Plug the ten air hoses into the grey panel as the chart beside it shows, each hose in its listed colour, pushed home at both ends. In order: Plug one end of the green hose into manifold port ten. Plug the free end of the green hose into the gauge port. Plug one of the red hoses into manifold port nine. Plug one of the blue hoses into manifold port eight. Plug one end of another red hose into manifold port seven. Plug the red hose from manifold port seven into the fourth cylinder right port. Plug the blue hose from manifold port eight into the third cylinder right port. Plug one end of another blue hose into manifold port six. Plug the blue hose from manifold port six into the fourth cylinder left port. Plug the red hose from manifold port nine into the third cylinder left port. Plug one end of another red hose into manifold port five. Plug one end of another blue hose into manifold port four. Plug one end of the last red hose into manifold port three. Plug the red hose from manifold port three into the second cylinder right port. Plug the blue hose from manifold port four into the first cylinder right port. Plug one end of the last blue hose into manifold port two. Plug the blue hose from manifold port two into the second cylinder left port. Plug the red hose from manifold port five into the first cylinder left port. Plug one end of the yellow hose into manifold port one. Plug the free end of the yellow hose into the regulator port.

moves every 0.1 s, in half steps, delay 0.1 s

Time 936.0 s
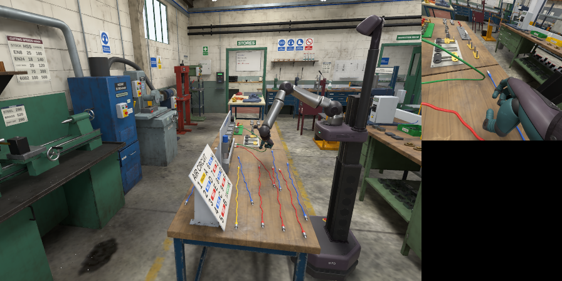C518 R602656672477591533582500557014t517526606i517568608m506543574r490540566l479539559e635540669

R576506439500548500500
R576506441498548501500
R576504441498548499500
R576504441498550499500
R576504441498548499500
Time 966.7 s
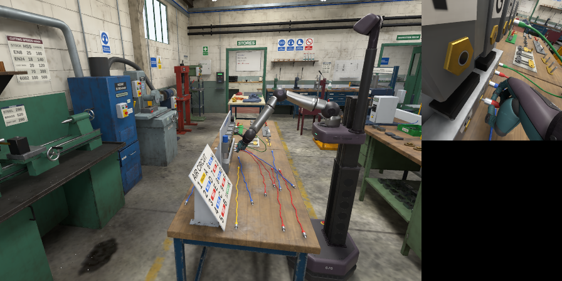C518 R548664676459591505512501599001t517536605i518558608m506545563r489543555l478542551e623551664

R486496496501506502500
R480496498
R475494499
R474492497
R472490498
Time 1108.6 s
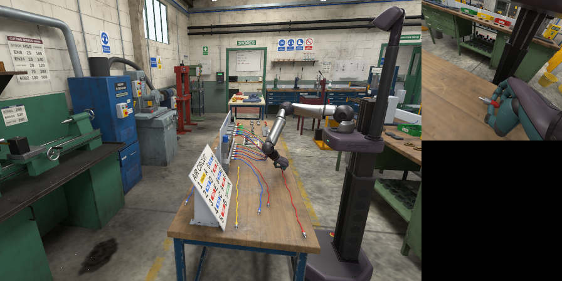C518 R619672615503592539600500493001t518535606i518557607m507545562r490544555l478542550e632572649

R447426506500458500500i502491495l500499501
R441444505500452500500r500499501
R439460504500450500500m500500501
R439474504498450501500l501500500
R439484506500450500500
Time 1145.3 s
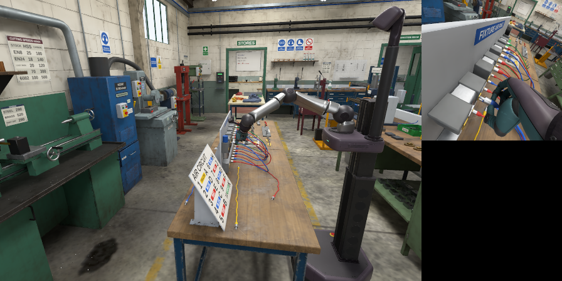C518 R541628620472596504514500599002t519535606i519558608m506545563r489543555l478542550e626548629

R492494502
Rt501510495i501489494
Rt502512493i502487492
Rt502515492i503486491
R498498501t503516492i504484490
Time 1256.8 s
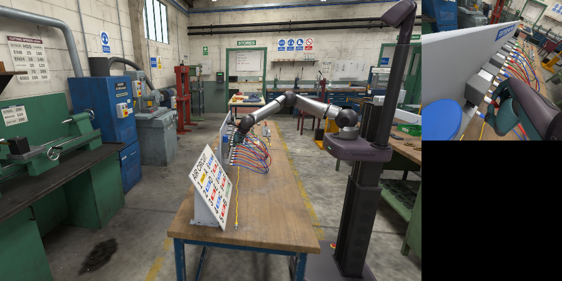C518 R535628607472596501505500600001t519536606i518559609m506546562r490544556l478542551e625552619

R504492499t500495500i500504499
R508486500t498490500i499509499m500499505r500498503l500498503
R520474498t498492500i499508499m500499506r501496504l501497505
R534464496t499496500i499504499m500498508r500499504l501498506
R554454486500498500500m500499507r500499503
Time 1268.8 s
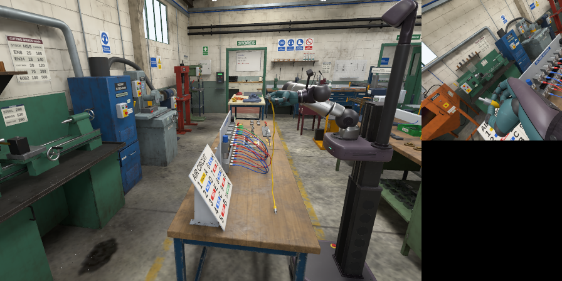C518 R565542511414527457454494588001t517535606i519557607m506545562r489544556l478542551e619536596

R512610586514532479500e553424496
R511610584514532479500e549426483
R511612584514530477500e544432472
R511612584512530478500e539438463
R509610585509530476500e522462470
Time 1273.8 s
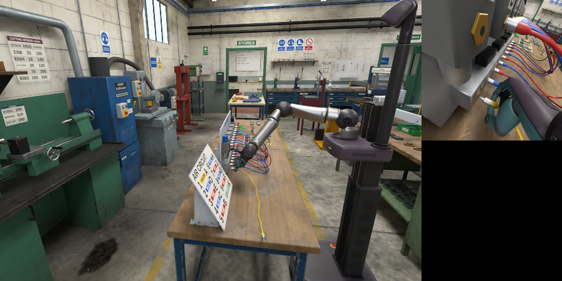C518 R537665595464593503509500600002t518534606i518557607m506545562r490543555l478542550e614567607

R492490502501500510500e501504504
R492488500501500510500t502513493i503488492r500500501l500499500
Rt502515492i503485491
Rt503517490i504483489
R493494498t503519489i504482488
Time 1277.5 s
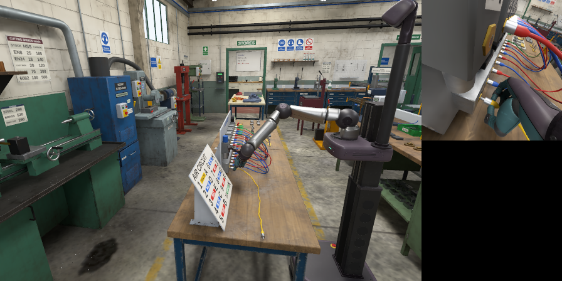C518 R536665595465593507519500598001t518534606i519557607m506545563r490543556l478542551e613569604

R498494501500500506500t503522486i505479485
R496492499501500510500
R496490499501500510500
R496492499502500508500
R496492501
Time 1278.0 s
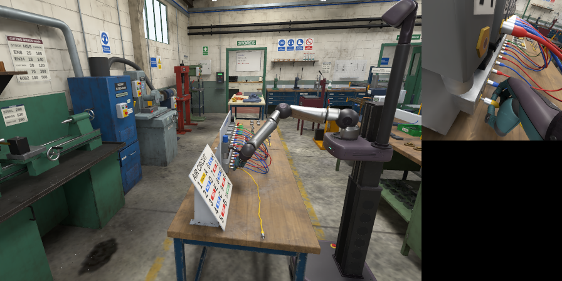C518 R535664595462592507520500598001t518535605i518557607m506545563r490543556l478542551e613569605

hold
hold
R496494499t504522485i506478483
R494496500501498502500t504523484i506477482
R488494502
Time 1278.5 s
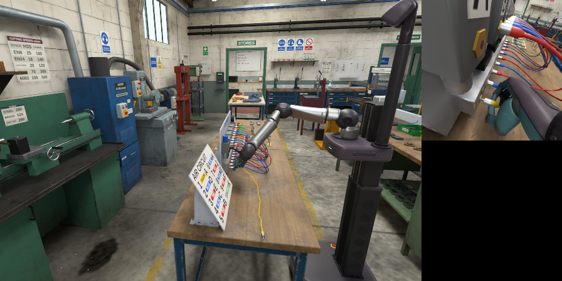C518 R535664595460591508520500598001t518536606i518557608m506545563r490543556l478542551e613569605

R484494501
R479494500
R477492501
R475490499
R475490499
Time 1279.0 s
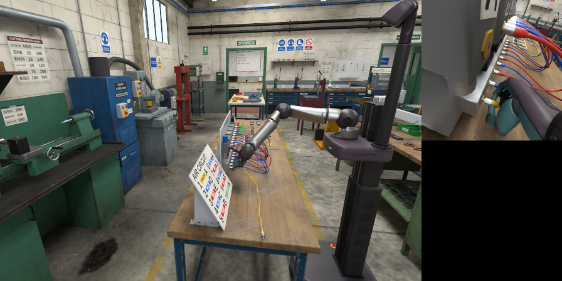C518 R534664596460591508520500598000t517536605i518558608m506545563r490543556l478542551e612570604

hold
hold
hold
R491492499
R499494498
R506496498
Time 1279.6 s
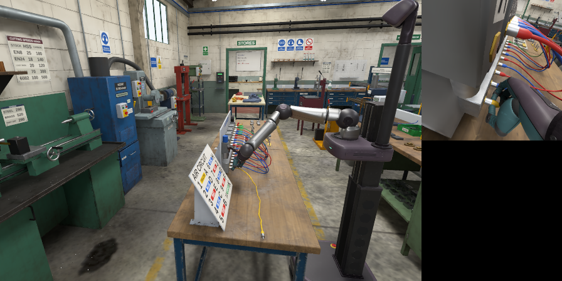C518 R532664596459591508520500598000t516536605i518558608m506545563r490543556l478542551e612570603

R512498498
R512498498
hold
hold
hold
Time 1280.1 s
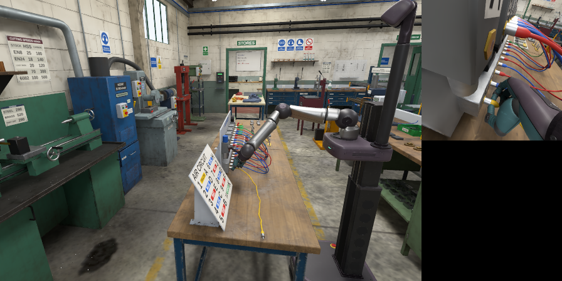C518 R533664596459591508519500598000t518536606i518557607m506545563r490543556l478542551e612569604

R506496498t501513493i503487493
R502496499t499500500i500499500
Rt500498500i500502500
Rt500496499i500504499
R504494501t500491499i499509499m500499503r500499502l500499501
R508488500t499491500i499509499m500499507r501497504l501498504
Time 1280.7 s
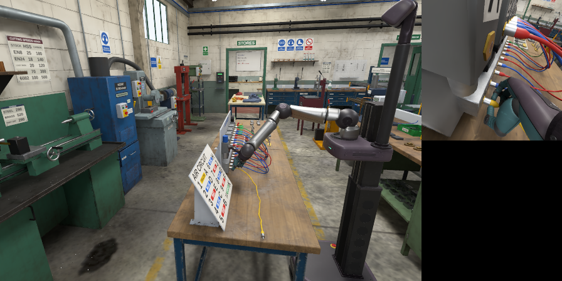C518 R533664596459591508519500598006t518532606i518561608m506545563r490543556l478542551e612569604

R518476499t499496501i499506500m500498507r500499505l501499503
R530466495i500501500m500500506r500499503l501498505
R549458489m500500505r500500502l500500503
R563456481500496500500r500500502l500500503e521458529
R567462461500490500500r500500502l500500502
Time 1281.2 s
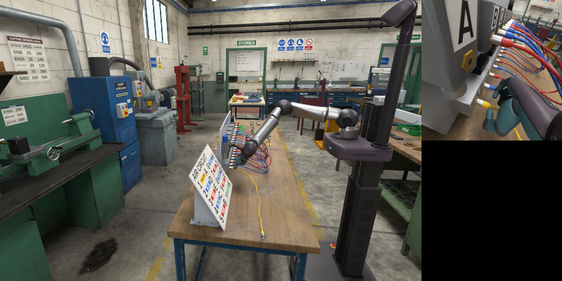C518 R538658594459591508519500598014t517526607i517568607m506543573r490541561l478540557e614564606

R563470441500482500500m500500501r500500502
R546480417499472498500r500500502
R531488396499464498500r500500502l501500501
R516494382499458498500r500500502
R512498375499456498500
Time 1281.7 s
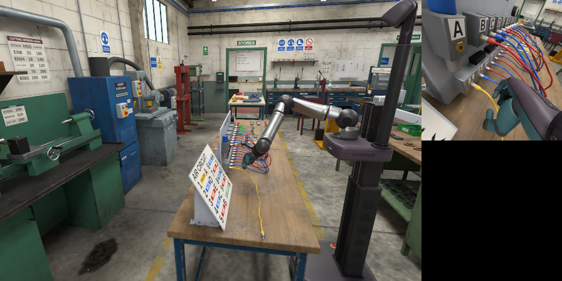C518 R549653579459591501502500600014t517526607i517568607m506543574r490541564l478540559e616556608

R510500376499454498500r500499501l500499501e478504455
R510502376499454498500e480504456
R510504374501452498500e480508454
R508504376501454498500
R508504374501454498500
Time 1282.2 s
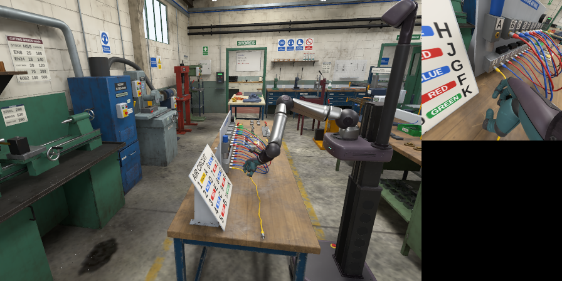C518 R550654555461592489472500596014t517526607i517568607m506543574r490540566l478539560e612556598

R508504374499454498500
R508504374499454498500
R510502376499454498500e484512446
R510502376501454498500e486512446
R510504376502454499500e487514443
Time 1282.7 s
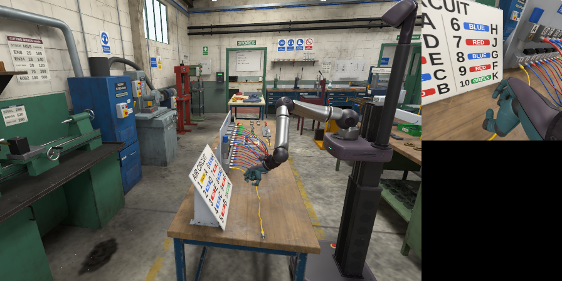C518 R552655525470593477440500580014t517526607i517568607m506543574r490540566l478539560e608557586

R508504374500454500500e488516441
R508502374500454500500e490516438
R508502374500454500500e491514438
R508502374502454499500e493518435
R508504374502454499500e495518437
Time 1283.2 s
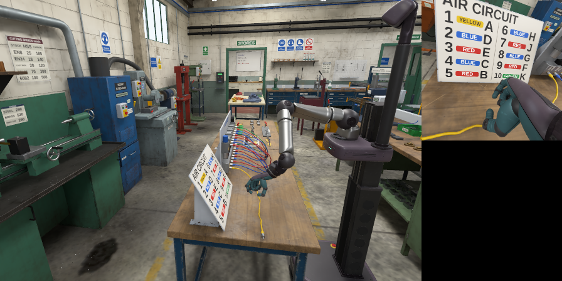C518 R553656499479593470417500556014t517526607i517568607m506543574r490540566l478539560e606560574

R508502374502454499500e497520436
R508502374502454499500e499524435
R508504376500454500500
R507510385500458500500
R506518398500462500500
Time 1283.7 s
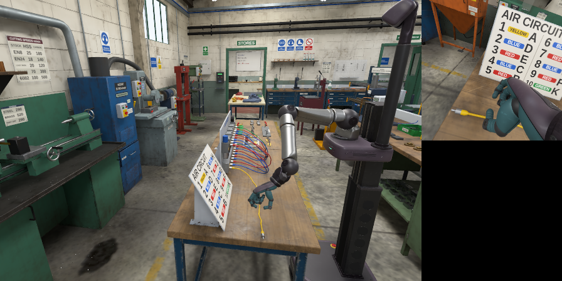C518 R555658472491594466403500526014t517526607i517568607m506543574r490540566l478539560e605564560

R506534423500472500500
R505550448500480500500
R503560474
R501562491
R504550499
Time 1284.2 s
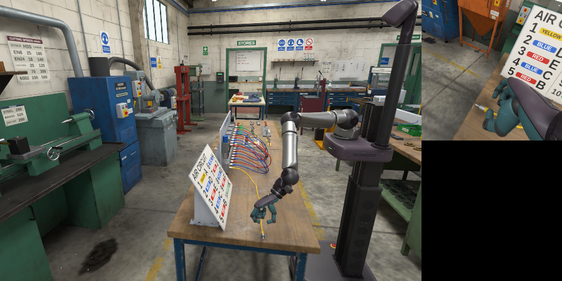C518 R556665458497594466400500509014t517526607i517568607m506543574r490540566l478539560e606572549

R502536501
R502518501
hold
hold
hold
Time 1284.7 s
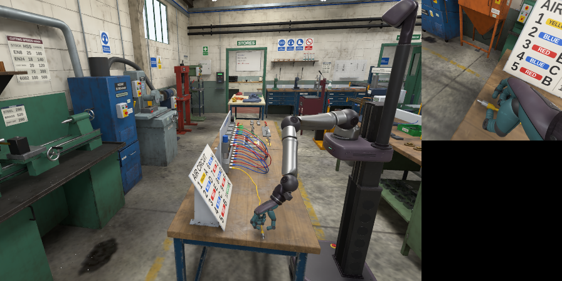C518 R556673458497594466400500509014t517526607i517568607m506543574r490540566l478539560e606577547

R502504499t500502500i500499500
R502510499t500505499i500496499m500500499r500500499l501500499
R501518498t500503500i500497500m500501500r500501500l501500500
R501524498t501506498i501495498m500500499r500501499l501501499e504524493
R502526499t500500501i500500501m500500501r500500501l500501500e503528491
R502526501t500503499i500496499m500500499r500500499l500500499e503528497
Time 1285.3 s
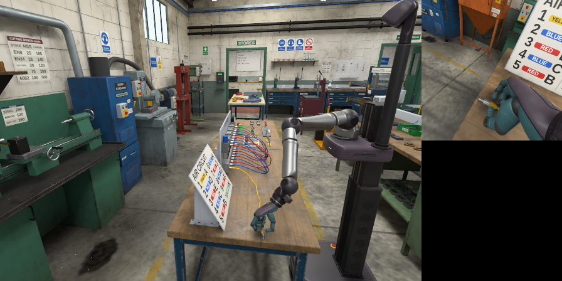C518 R556676457497594466400500509007t518532606i518563606m506544573r490541565l479539559e607579546

R501518502t500497501i500501501m500500501r500500501l500500501e503520495
R501514502
Rr500500501
hold
hold
Rt500504501i500496501
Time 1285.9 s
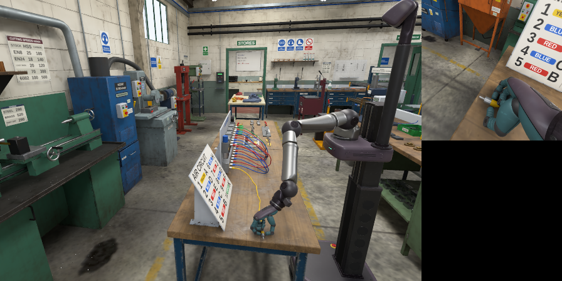C518 R556680457497594466400500509009t518530606i518564607m506543574r490540566l479539560e607583546

hold
Ri500495500
Rt499503500i500495500
Ri500499500
Rt500505497i501494497m500500499r500500499l500500499
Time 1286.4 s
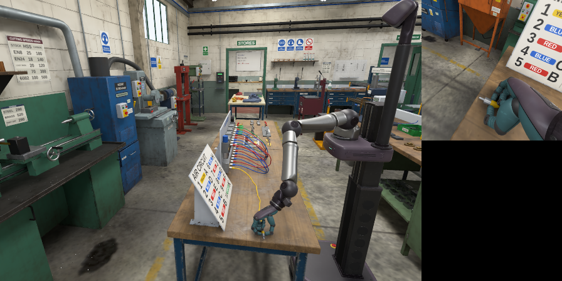C518 R556680457497594466400500509003t518533607i518559608m506543574r490540566l479539560e607583545

Rt501513492i503487491m500500497r500500497l500500497
Rt502518488i504481487l501500497
Rt502517490i503482489m500500497r500500497
Rt502518490i503482489m500500497r500500497l501501498
Rm500500497l500500498
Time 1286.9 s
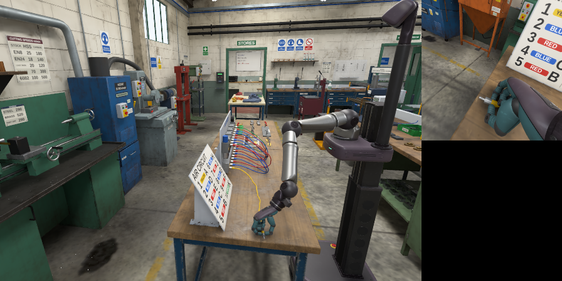C518 R556680457497594466400500509000t518536605i519558606m506543571r490540563l479539557e607583545

Rm500500497r500500497l500500498
Rm500500497r500500497l500500498
hold
Rm500500497r500501497l500501498
hold
hold
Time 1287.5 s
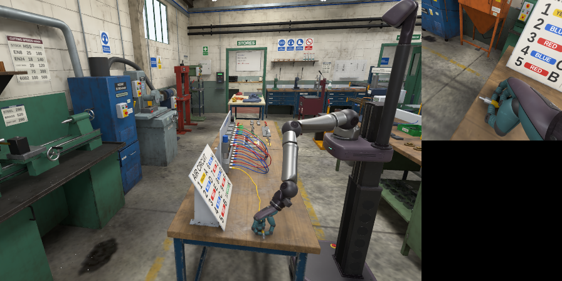C518 R556680457497594466400500509000t518536605i519558606m507544565r490541558l479540553e607583545

R504492505m500501498r499501499l500501498
R504480511
R505456522500502500500t502516491i503483491
R506436534500504500500t502512494i503487494m500501499r500501499l500501499
R514420552500512500500t501507496i502491496m500501498r500501498
R522416571500520500500t501507496m500501499
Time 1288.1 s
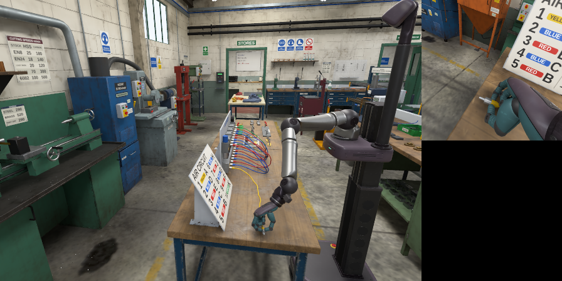C518 R556676459497594466400500509001t518536605i519558607m507545563r490542556l478542551e606578549

R531416589502532499500t501509495i502489494r500501500e494430562
R535422602502540499500t502512494i502487492m500500501
R538430610502546499500t502514493i503485491
R537440614502548499500t502516491i504484489
R536448617501550498500t502518490i504483488
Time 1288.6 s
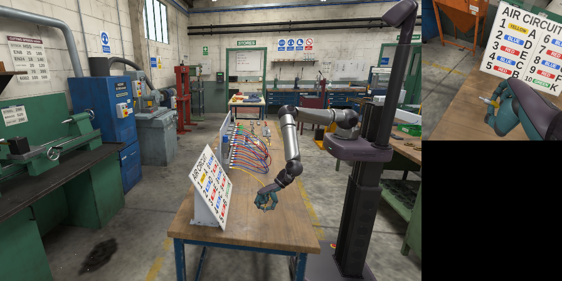C518 R561658477489594468405500531002t519535605i518558608m507546562r490543556l478543550e605563562

R533454615503550497500t502519489i504482487e508458554
R529458617503550497500i504482488e510464553
R526460618504550499500e511470555
R522460619502552499500e514466552
R517460618501552498500e516468558
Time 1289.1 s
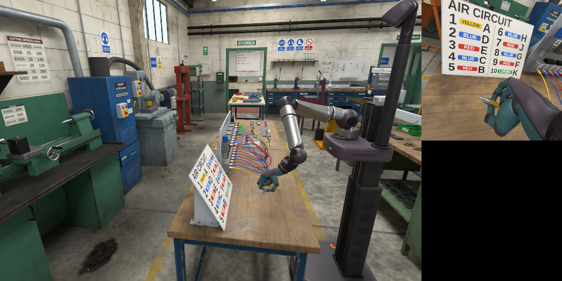C518 R567649502480595474422500562001t519535605i519557607m507546562r490543556l478543550e607554574

R512460620501552498500
R508460621501550498500
R501460621501550498500
R498460622501550498500
R491460622501550498500e526476559
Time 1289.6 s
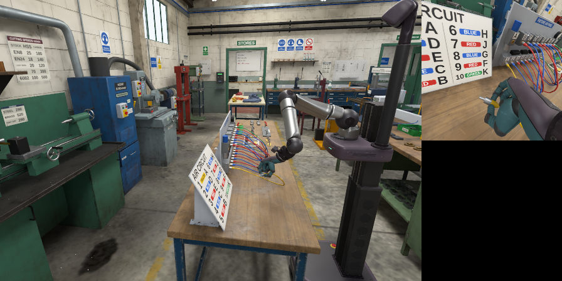C518 R569642524474595482446501584001t519535605i519557607m507546562r490543556l478543550e611546586

R487460623501550498500t502516491i504484489e528478558
R483460622501550498500t502512494i503487492e528482556
R479460623501550498500t501508497i502491495m500500499r500501499e530478551
R475460625501550498500t501507497i502492495r500500499e530482549
R473462625501550498500t500507497e529486546
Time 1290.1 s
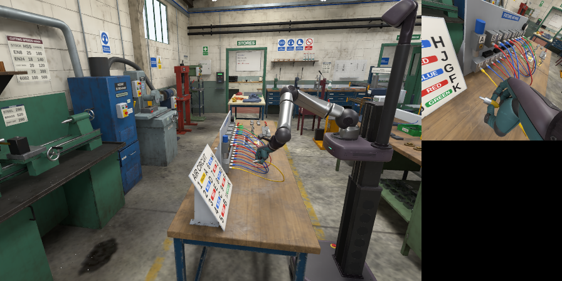C518 R565633552471595494483501598002t519535605i518557607m507546562r490543556l478542550e617541599

R468462623501550498500m500500501e525492540
R462466616502546499500e518498532
R453476600500540500500
R442490583500530500500
R430504559500520500500
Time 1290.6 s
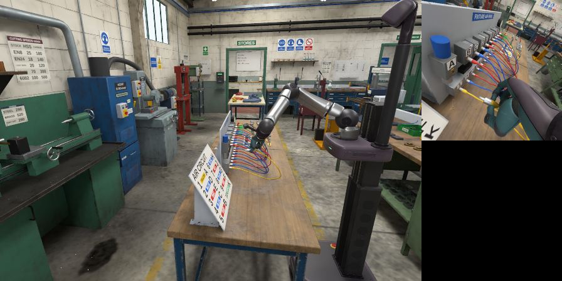C518 R558626577472596505517500599002t519534606i519558607m507546563r490543555l478542550e622539607

R424514538
R429514522t501510496i501489494r500500501
R440512514t501512494i502488492
R457506509t502514493i503486491
R471502507i503487492
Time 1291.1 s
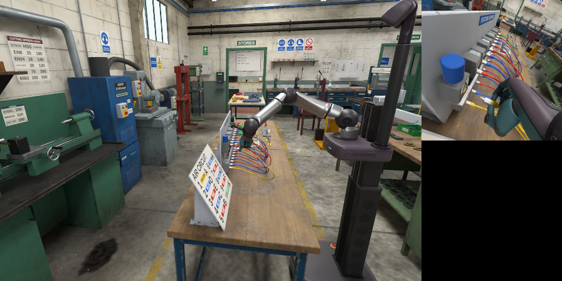C518 R543628586473596507526500597002t519535606i518557607m507546563r490543556l478542550e618546604

Rt501509496i502491495m500500499r500500499
R494500502t500507497
hold
hold
R502498501
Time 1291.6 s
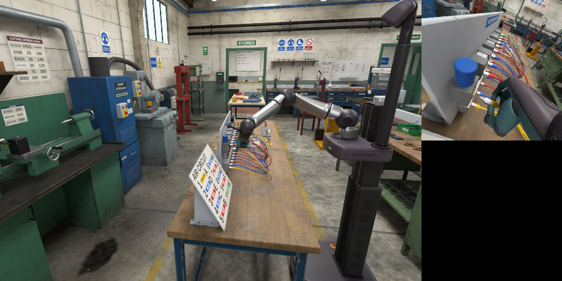C518 R539628586472596507525500597002t519534606i519558607m507546562r490543555l478542550e616548602

hold
R501498502500496500500
R497498503500490500500
R494500506500484500500
R490500507500480500500
R488500508500482500500
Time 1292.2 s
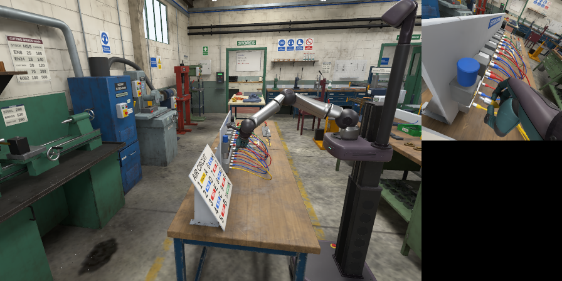C518 R538629586472596506521500598002t519534606i519557607m507546562r490543555l478542550e616547603

R489498505
R490498503
R490494503
R490492503
R492492502
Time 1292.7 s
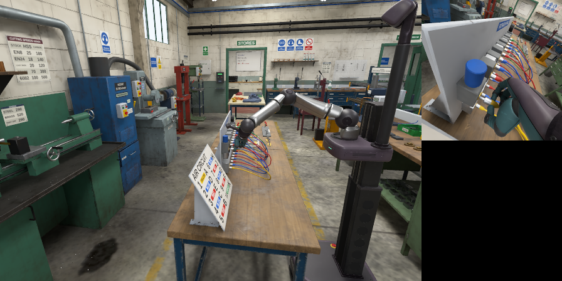C518 R535629587472596504513500599002t519534606i519558607m507546562r490543555l478542550e617547603

R494494500t501510496i501490494m500500501r499500501
R496496499t502512494i502488492
Rt502514493i503486491
Rt502516492i503484490
Rt503518491i504483489
